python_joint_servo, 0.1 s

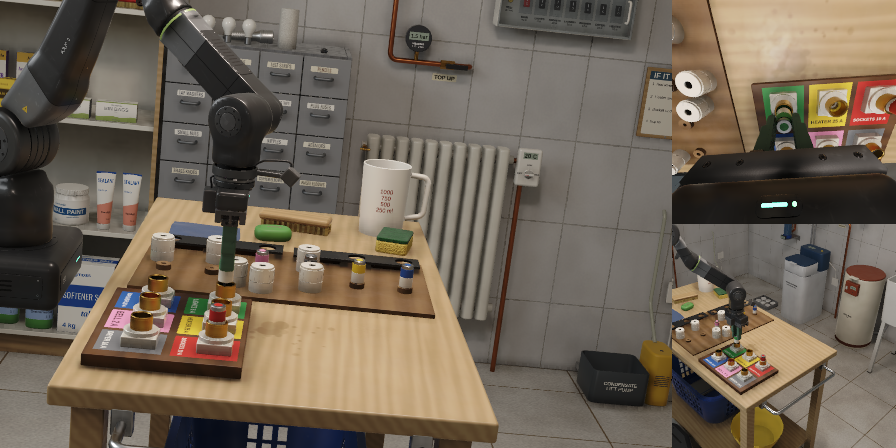R joints 27 37 90 0 53 -27, 457 -272 950, 0 0 -100, 0 -100 0, 22. Torso joints 476. Base. Camera 502 -1957 1447, 7 97 -24, 99 -4 10
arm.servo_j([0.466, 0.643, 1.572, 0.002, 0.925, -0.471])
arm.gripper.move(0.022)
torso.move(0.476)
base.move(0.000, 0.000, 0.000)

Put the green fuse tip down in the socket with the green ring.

arm.servo_j([0.465, 0.653, 1.574, 0.002, 0.913, -0.471])
arm.gripper.move(0.000)
